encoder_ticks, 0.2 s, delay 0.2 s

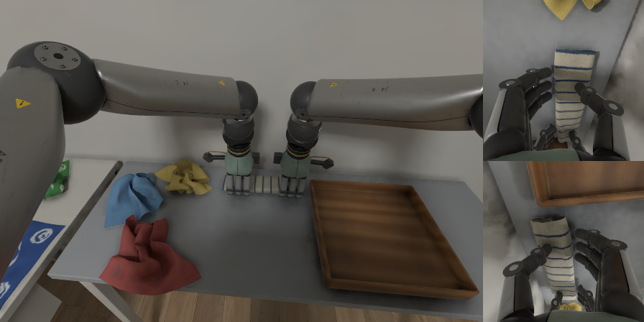R joints 109 14 -120 80 -63 15 -23, 638 -92 32, 14 2 -99, -99 1 -14, 36, tips 0 -28 145, 23 26 146, 0 26 146, -23 25 146. L joints 109 9 -121 78 -62 16 -20, 634 54 32, 14 -1 -99, 99 -1 14, 36, tips 0 27 145, 23 -26 146, 0 -26 146, -23 -26 147. Torso joints 615. Base. Camera 140 7 550, 75 7 -66, 9 -100 0
3283,2209,677,2957,1328,2219,1789,36,0,-28,145,23,26,146,0,26,146,-23,25,146,3288,2148,668,2936,1339,2235,1816,36,0,27,145,23,-26,146,0,-26,146,-23,-26,147,615,0,0,2048

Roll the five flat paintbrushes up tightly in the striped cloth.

3276,2209,675,2954,1333,2214,1789,37,0,-28,145,23,26,146,0,26,147,-23,26,146,3280,2147,665,2932,1344,2230,1814,36,0,27,145,23,-26,146,0,-26,146,-23,-26,147,615,0,0,2048
